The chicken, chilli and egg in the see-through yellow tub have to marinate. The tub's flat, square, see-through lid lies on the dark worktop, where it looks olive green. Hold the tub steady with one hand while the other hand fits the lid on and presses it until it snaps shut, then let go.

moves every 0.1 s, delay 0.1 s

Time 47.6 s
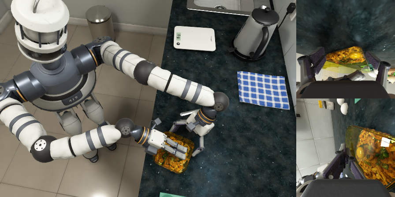C559 R529696310588541475461591511000e413677307 L533707324457584467561501421111e496655370

R504515499 L499500499500501500497
R505517499 L499500499499502500508
R505518499
R505518498
R505519498 L498500499500502501500
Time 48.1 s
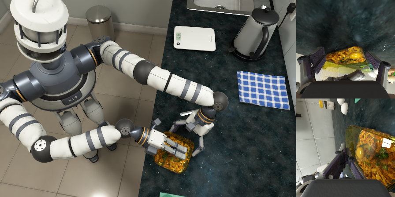C559 R529696310588539475462592511000e413678307 L533707324458584467561500421111e496655370

hold
hold
R505519498501501504500
hold
hold
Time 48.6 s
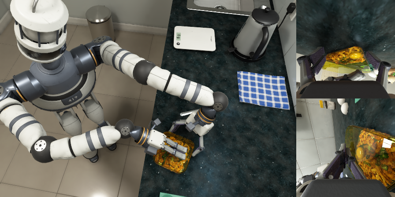C559 R529696310589539475462592510000e413678307 L533708324458584467562500421111e496655370

hold
R504514499 L499500499
R503510499 L500500499
R501505500 L500500499
R500502500 L500500499
